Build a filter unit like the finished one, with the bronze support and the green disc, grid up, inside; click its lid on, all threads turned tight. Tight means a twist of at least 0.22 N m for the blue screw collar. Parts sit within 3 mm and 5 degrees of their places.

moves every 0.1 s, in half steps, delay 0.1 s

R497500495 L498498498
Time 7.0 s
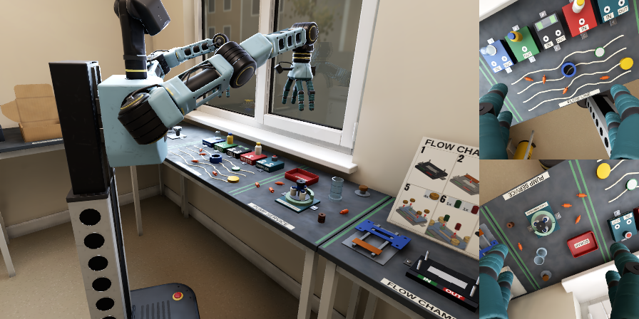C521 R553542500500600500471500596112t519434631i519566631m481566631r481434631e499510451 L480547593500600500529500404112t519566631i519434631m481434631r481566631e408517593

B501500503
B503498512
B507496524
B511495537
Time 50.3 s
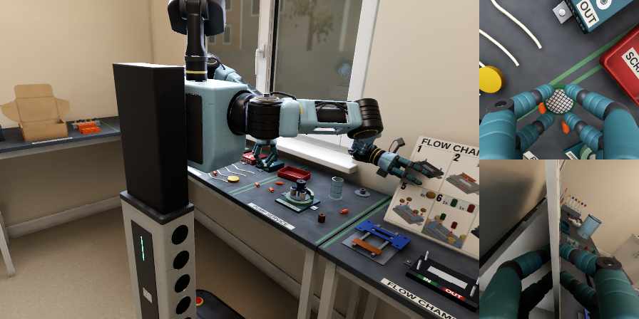C521 R648591461560516422436450441000t519493631i519505630m481506630r481493631e587542444 L531608528500600500600500509010t519513630i519487630m481488630r481513630e469518557

R476498524
R479498519
R481498515
hold
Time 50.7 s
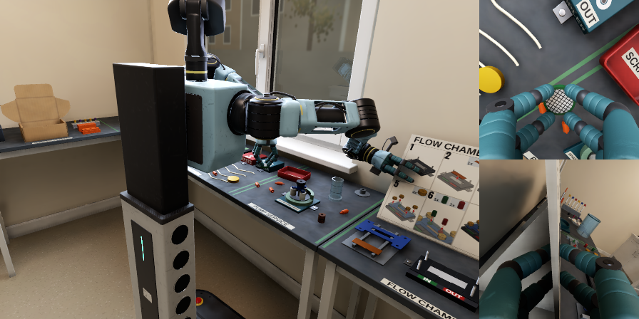C521 R644591465560516422436450441000t519493631i519505630m481506630r481493631e586543447 L531608528500600500600500509010t519513630i519487630m481488630r481513630e469518557

R491496505t500519490i500467474m500469477
R496496501
hold
hold
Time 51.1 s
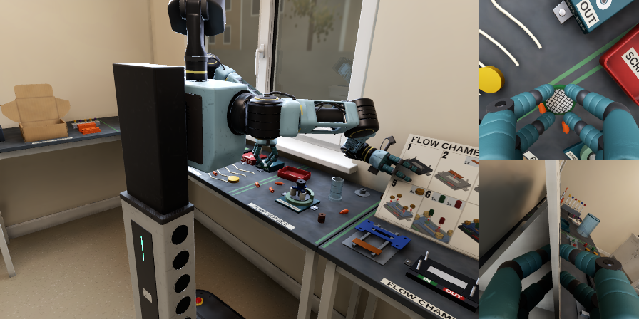C521 R644591466560516422436450441000t519493631i519506630m481506630r481493631e586543448 L531608528500600500600500509010t519513630i519487630m481488630r481513630e469518557

hold
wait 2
R501496494
R506498487
R516498478
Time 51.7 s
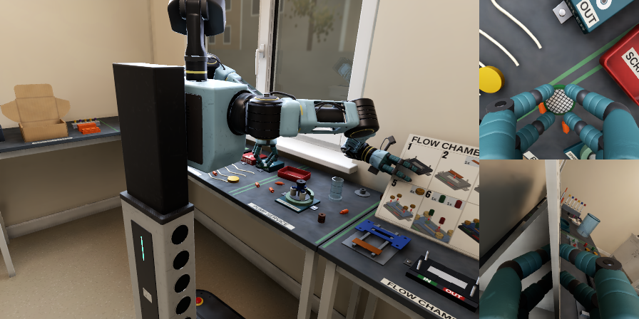C521 R644591466560516422436450441000t519493631i519506630m481506630r481493631e586543448 L531608528500600500600500509010t519513630i519487630m481488630r481513630e469518557

R523498469
R530498464500502498500
R530498464
R523498469m500470478r500529482
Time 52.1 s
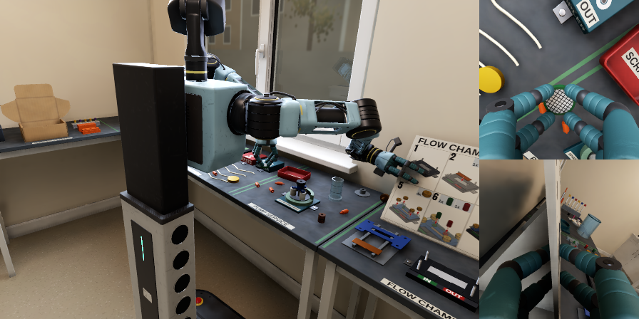C521 R648591462560516421436450441000t519493631i519505630m481506630r481493631e586543445 L531608528500600500600500509010t519513630i519487630m481488630r481513630e469518557

R516498478t500515493i500474483m500476485r500522488
R508498487t500505498i500490495m500491496r500508497
Rt500499500i500501500m500501500r500499500
Rt500497500i500503500m500503500r500497500
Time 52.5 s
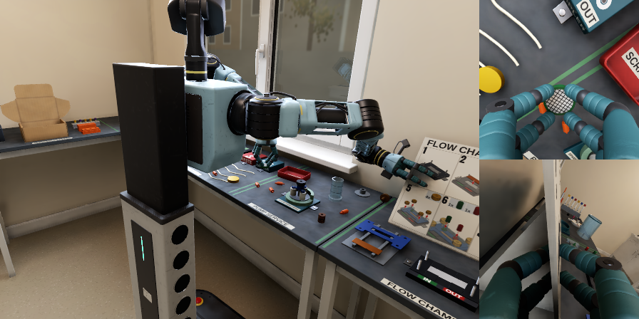C521 R651591458559516421435451442000t519493631i519506630m481506630r481493631e587543443 L531608528500600500600500509010t519513630i519487630m481488630r481513630e469518557

Rt500495500i500504500m500504500r500495500
Rt500489500i500511500m500511500r500489500
Rm500511500
Rt500494500m500508500r500493500
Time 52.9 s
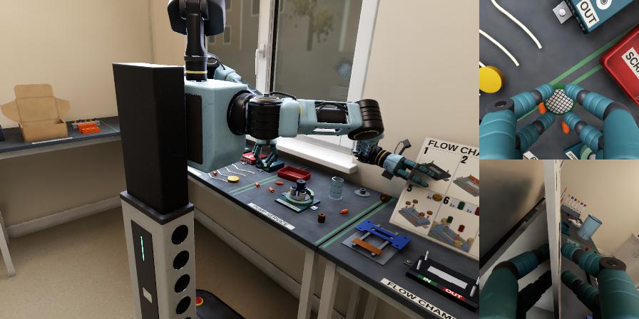C521 R652591457559515421435451442008t519487631i519511631m481511631r481487631e587543443 L531608528500600500600500509010t519513630i519487630m481488630r481513630e469518557

Rr500498500
hold
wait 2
R488494510t500496500i500504500m500504500r500496500
R478492525
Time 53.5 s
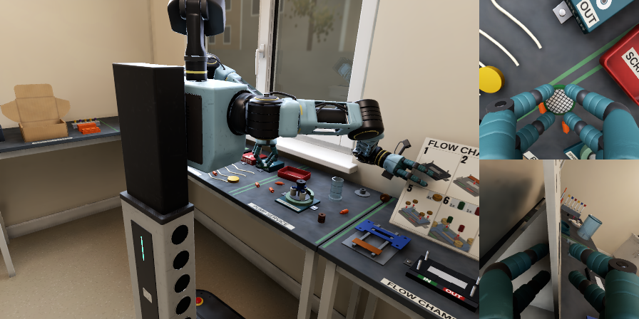C521 R652591457559515421435451442022t519481631i519519631m481519631r481481631e587543443 L531608528500600500600500509010t519513630i519487630m481488630r481513630e469518557

R462488545
R450486561
R442484572e485498558
R442484572502502500500t500494500i500506500m500506500r500494500e479488566
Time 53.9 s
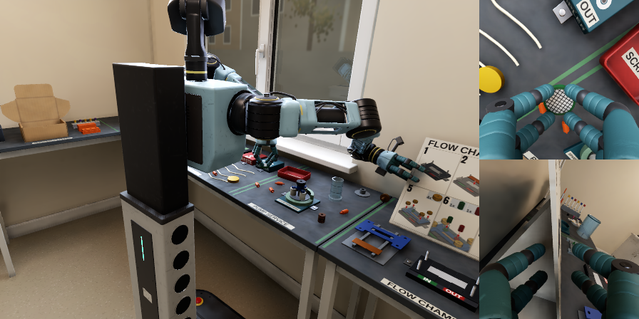C521 R647590463560515421435451442029t519477631i519523631m481523631r481477631e586542447 L531608528500600500600500509010t519513630i519487630m481488630r481513630e469518557

R455488554513502496500t500492500i500508500m500508500r500492500e486484546
R468494533528504490500e493482517
R479500517539506486500
R484502512545508485500i500502500
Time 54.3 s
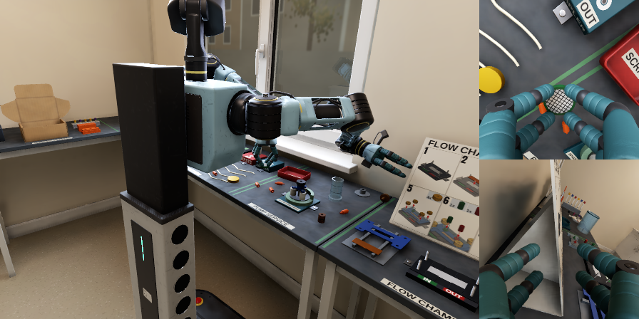C521 R639588474559519422434456439043t519470631i519529631m481529631r481471631e584540454 L531608528500600500600500509010t519513630i519487630m481488630r481513630e469518557

R486504510545510485500r500499500
R486504512545510485500
R486504512545512485500
R488504512545512487500
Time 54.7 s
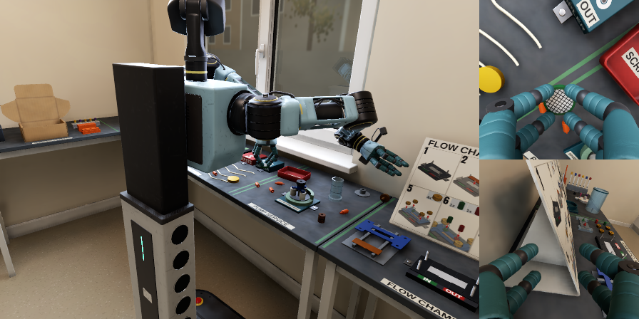C521 R637590476558534426428479434045t519469631i519530631m481531631r481470631e585538450 L531608528500600500600500509010t519513630i519487630m481488630r481513630e469518557

R488506510544514489500
R490506511544516489500
R492508511544518489500
R492508511544518489500
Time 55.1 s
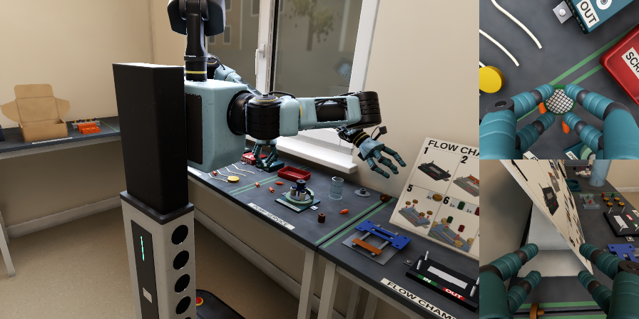C521 R635591478555548432422501437045t519469631i519531631m481531631r481469631e586537446 L531608528500600500600500509010t519513630i519487630m481488630r481513630e469518557

R494508511544520491500
R494508511542520491500
R496510512542522492500
R496510510542524492500
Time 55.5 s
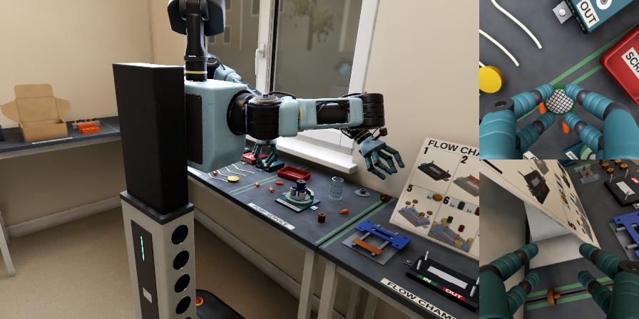C521 R635593480551562440416521449045t519469631i519531631m481531631r481469631e587537442 L531608528500600500600500509010t519513630i519487630m481488630r481513630e469518557

R496510510541524494500
R498510510541526494500
R500512510541526496500
R502512511539528496500
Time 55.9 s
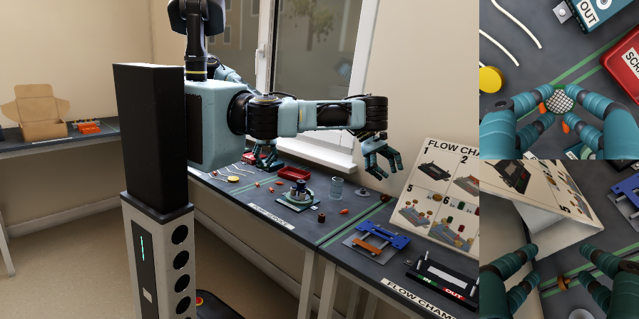C521 R634596482546573450412534468045t519469631i519531631m481531631r481469631e588538438 L531608528500600500600500509010t519513630i519487630m481488630r481513630e469518557

R503514509539528498500
R503514509538528500500
R505514509538530500500
R504514511536530502500
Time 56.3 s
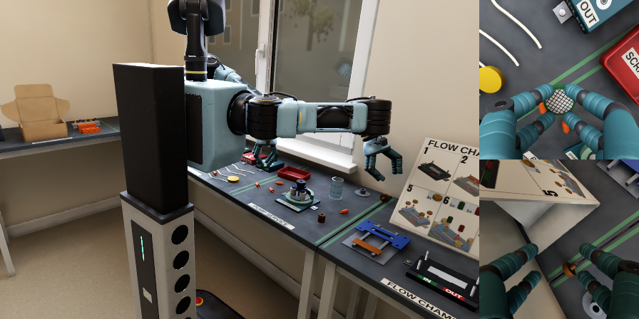C521 R635599484540583461409540492045t519469631i519531631m481531631r481469631e588539434 L531608528500600500600500509010t519513630i519487630m481488630r481513630e469518557

R507516509536532502500
R507516509536532504500
R509516509536534506500
R509516508533534507500
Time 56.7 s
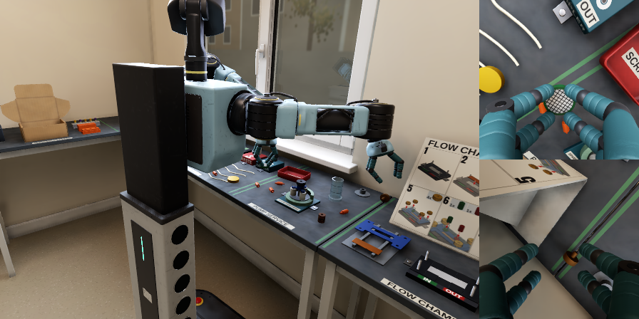C521 R636602486533590473409538517045t519469631i519531631m481531631r481469631e588541431 L531608528500600500600500509010t519513630i519487630m481488630r481513630e468518557

R509518509533534507500
R511518510533534507500
R513520508531536509500
R515520508531536511500
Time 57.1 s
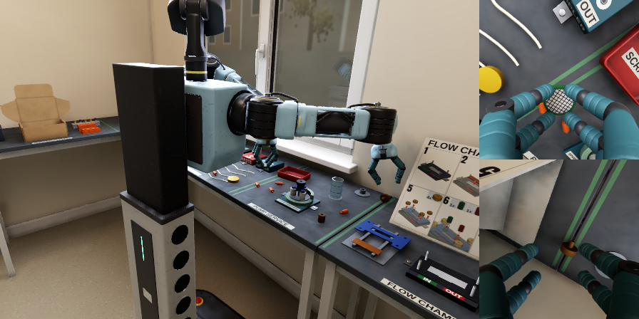C521 R638605488524596485414528542045t519469631i519531631m481531631r481469631e588543429 L531608528500600500600500509010t519513630i519487630m481488630r481513630e468518557

R515522508528536513500
R517520509528536513500
R517522509528536515500
R517520507526534514500
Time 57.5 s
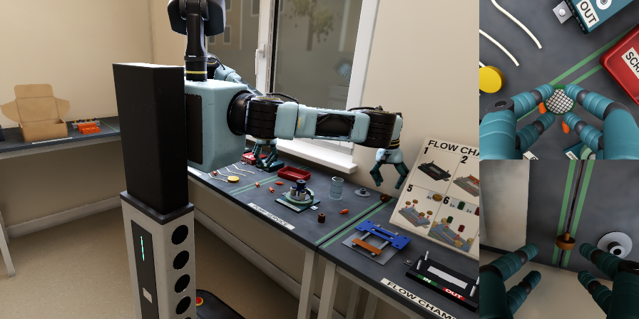C521 R641609490515599497424514563045t519469631i519531631m481531631r481469631e588545429 L531608528500600500600500509010t519513630i519487630m481488630r481513630e468518557

R510514504518524511500
R504506503
hold
hold
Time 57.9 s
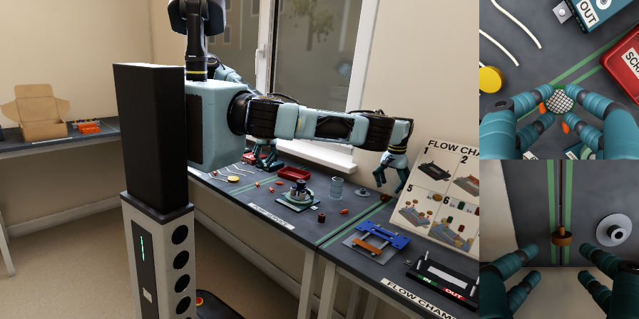C521 R644612491509599507434500575045t519469631i519531631m481531631r481469631e588547430 L531608528500600500600500509010t519513630i519487630m481488630r481513630e468518557

hold
R495508503
R495522505t500501500i500499500m500499500r500501500
R495534505t500504499i500494499m500494499r500507498
R497540506t500503500i500498500m500497500r500502500
